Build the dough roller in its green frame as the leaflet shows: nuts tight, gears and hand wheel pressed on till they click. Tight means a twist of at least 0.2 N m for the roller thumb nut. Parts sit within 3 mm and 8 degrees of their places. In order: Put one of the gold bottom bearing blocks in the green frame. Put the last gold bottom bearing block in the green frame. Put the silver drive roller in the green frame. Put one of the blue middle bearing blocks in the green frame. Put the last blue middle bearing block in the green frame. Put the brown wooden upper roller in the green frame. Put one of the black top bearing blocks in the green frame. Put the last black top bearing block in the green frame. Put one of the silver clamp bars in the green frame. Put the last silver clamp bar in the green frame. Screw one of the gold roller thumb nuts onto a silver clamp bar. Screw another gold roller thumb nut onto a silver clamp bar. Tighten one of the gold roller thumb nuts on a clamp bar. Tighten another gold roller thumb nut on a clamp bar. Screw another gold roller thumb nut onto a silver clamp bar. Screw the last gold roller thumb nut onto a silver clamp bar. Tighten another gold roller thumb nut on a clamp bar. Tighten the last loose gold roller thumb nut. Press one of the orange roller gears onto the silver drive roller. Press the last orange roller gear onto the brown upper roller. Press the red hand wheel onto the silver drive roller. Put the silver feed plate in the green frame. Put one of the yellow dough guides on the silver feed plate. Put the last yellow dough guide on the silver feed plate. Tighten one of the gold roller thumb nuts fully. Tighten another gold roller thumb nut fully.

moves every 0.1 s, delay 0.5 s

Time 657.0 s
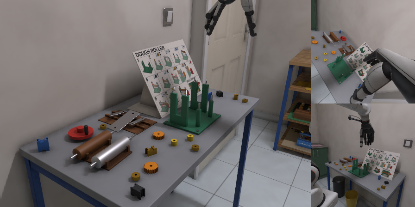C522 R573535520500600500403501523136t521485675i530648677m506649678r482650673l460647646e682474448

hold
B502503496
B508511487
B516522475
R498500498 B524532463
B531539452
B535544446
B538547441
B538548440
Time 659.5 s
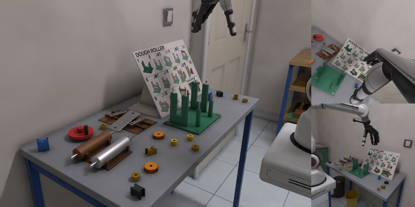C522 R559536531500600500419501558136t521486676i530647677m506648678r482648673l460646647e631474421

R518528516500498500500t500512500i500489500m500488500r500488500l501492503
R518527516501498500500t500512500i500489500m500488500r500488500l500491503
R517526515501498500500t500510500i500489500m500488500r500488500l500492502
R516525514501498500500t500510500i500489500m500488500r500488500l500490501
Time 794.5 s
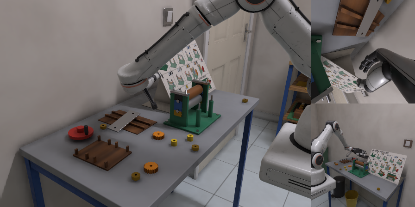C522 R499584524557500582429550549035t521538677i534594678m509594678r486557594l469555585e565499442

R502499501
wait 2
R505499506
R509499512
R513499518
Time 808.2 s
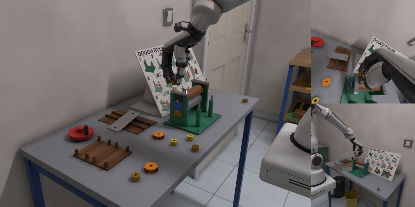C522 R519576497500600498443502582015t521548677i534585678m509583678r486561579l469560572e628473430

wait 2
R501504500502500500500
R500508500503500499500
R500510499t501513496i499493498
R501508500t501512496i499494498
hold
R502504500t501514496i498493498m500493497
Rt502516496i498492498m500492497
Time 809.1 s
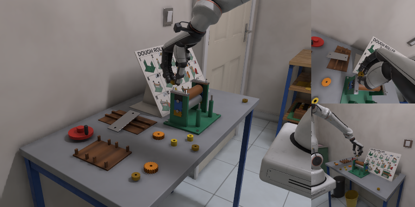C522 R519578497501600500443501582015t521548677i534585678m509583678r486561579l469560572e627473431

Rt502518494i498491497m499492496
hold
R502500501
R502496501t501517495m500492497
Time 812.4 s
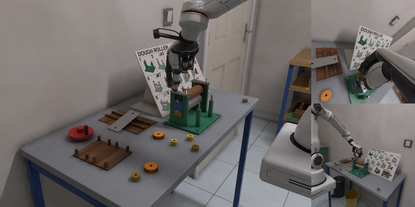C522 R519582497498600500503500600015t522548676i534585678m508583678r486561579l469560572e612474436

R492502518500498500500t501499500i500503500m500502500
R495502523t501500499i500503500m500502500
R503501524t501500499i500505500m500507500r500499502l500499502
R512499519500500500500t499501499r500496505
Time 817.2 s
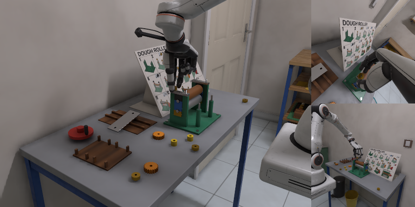C522 R519582499500600500534500594034t520537677i534592678m508592678r486557594l470555585e603476438

R503490466498507501500t500498500i500502500m500502500
R506499456498507501500
R509507453499507501500
R514518456
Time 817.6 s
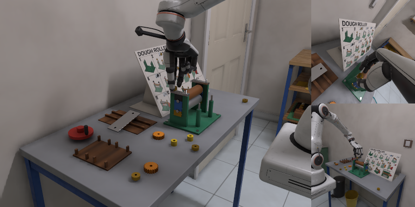C522 R519579498500600500535500594030t522541676i534592678m509592678r486557594l470555585e604476437

R517527461
R519531466
R520532467499499499500
R520532467499499498500
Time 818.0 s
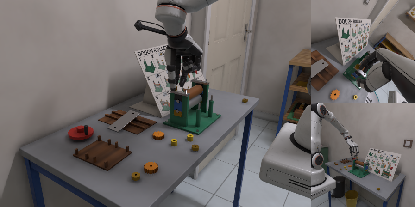C522 R521578481498600499544502590034t522539676i534594678m509594678r486557594l470555585e607475434

R520532468
R519531469499499499500
R517528472
R513520479499499499500
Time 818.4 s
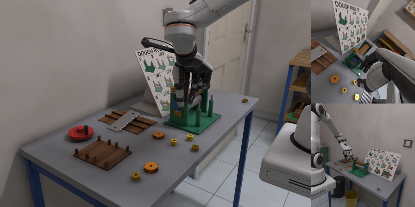C522 R528591465498600500545501589034t522539676i534594678m509594678r486557594l470555585e609475431

R509512487
R505506494
R503503498499500500500
hold
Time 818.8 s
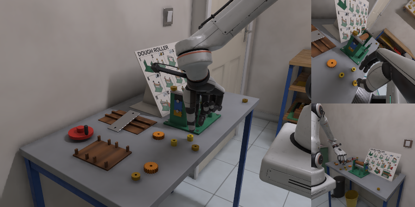C522 R536604452499600500544500590034t522539676i534594678m509594678r486557594l470555585e606475429

R501500500
hold
hold
R497505502
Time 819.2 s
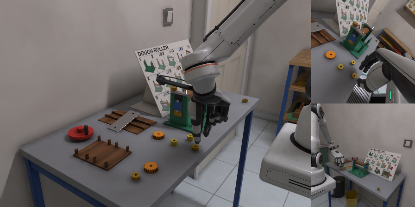C522 R538608448500600500543500590034t522539676i534594678m509594678r486557594l470555585e605475428

R493512504
R493517504
R495518504
R497517502
R500514501t500502500i500498500m500497500
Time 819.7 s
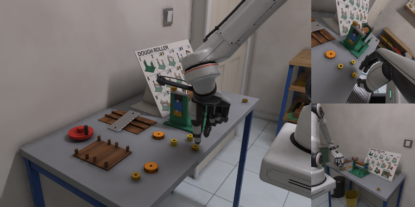C522 R538609448500600500543500590034t522539676i534594678m509594678r486557594l470555585e604476428

R501508500t500504500i500496500m500495500
R501503501i500496500m500495500
Rt500503500i500495500m500495500
Rt500503500i500495500m500495500
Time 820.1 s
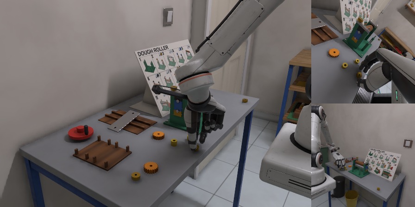C522 R535617449501600500543500590034t522539676i534594678m509594678r486557594l470555585e596478427

Ri500495500m500495500
Rt500503500i500495500m500495500
Rt499498500i500495500m500499500
Rt500505499i499498499m500497499r500500499l500500499
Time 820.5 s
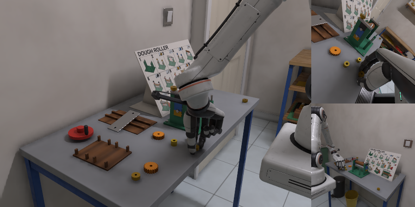C522 R535619449500600500543500590026t522543676i534590678m509589678r486557594l470555585e595479427

Rt501513496i498496498m500495497r500500496l500500496
Rt502520494i498494497m500492496l501500496
R501498500r500500496l501501496
R501490501i499491497m499492496r500500496l501501496
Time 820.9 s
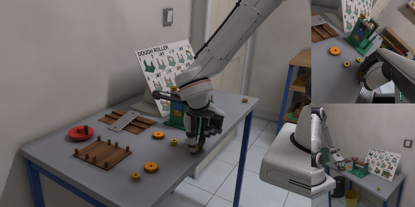C522 R535619449500600500543500590019t522544677i534584678m509584679r486557594l470555585e595479427

R500480505r500500496
R499470515500499500500t501516496r500501496l500501497
R498464525m500492497r500501496l500501497
R497460530
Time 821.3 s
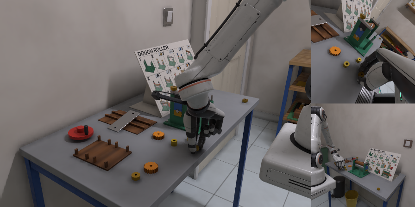C522 R535619449500600500543500590016t522547676i533585678m509583678r486557590l470556581e595479427

R497458532501499500500t499515495r499501496l500501497
R497457532
R497457533
R497458534501499499500r500502498l500501499
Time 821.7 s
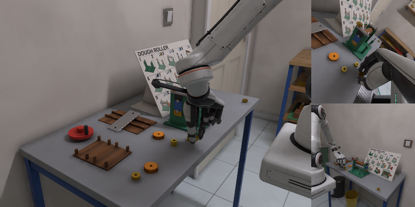C522 R534607455500600499542500591014t523548676i534584678m508583677r486558584l470557576e604476429

R496460536501498500500
R494468539501498501500
R493477540500498501500
R495492529
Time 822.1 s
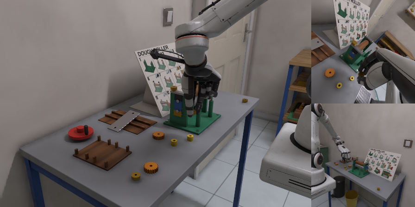C522 R533589469500600499541501591014t523548676i534584678m508583677r486558581l469558573e614474432

R498503515t498515495r499501499
R499506506501500501500
R500503502
R501501501
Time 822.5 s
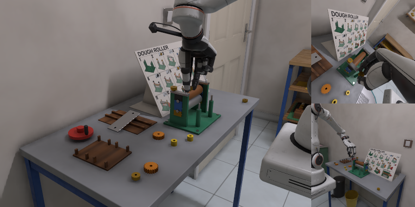C522 R530575485500600498538502592014t523548676i534584678m508583677r486560580l469559573e617473433

hold
hold
hold
R500502500503500500500
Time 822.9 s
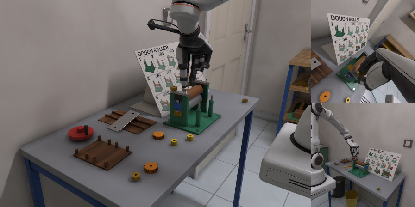C522 R530576489499600498538503592014t523548676i534584678m508583677r485561579l469559572e616474434

R500503499504500499500t497515495
R500505499503500499500
R501505500
R501507500
R501507500
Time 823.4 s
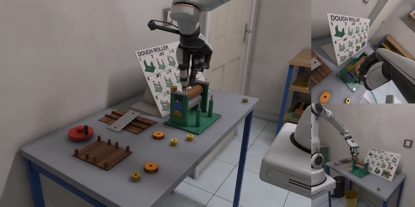C522 R530576489499600499538502592015t523548676i534584678m508583677r485561579l469559572e615474434

hold
R501501500
hold
hold
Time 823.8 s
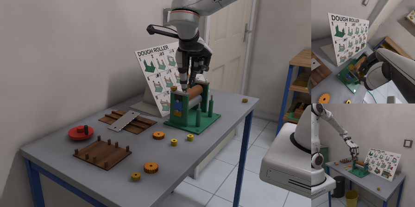C522 R529579489500600503538498593015t521548675i534584678m508583678r485561579l469559572e614474434

R501502501
R501505501500501500500
R501504500499510500500t500515496
R500501500499520501500
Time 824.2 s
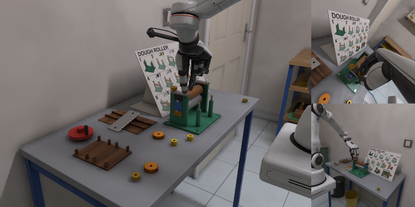C522 R529581489500600503538498592015t521548675i534584678m508583678r485561579l469559572e613474434

R500500501499530501500t500513496m500493497
R500500501499537500500t500515496m500492497
R500500501498539500500t500515495
R500500501498538500500
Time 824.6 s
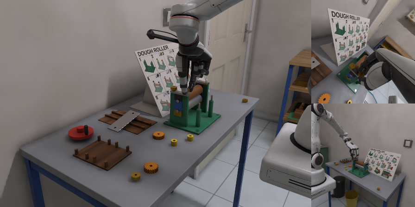C522 R530582489500600502544498590015t521548676i534584678m508583678r485561579l469559572e611474435

R500500501498533500500
R500500501499526500500t500511497i498494498m500494498
R500500501499515500500t500504499i499498499m500498499
R501500502t500499500i500501500m500501500
